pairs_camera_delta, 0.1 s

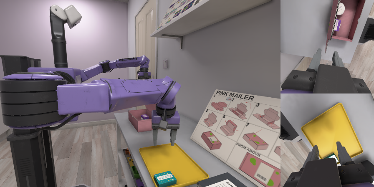R 90 183 518, 2 93 37, 100 1 -6, 55. L 36 -43 1059, 4 100 3, -95 5 -32, 35. Base. Camera 362, 0 -99 -16

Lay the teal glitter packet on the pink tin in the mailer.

R: position x=+7 y=+20 z=-53 rotation rx=-0.5 ry=-12.4 rz=-1.7 | base forward=+0 left=+0 turn_left=+0.0
